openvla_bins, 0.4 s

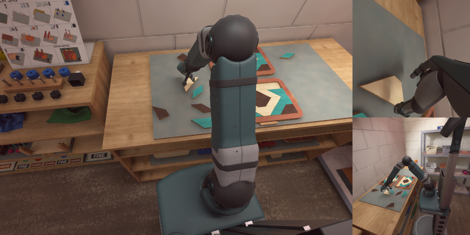R 66 -231 913, 37 26 89, -66 -60 45, 46, tips 16 5 125, 16 89 126, 6 44 74. Base. Head -13 57. Camera 712, 0 -54 -84

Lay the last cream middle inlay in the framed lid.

118 135 137 142 128 115 120 128 128 128 128 128 128 128 128 128 128 128 128 128 128
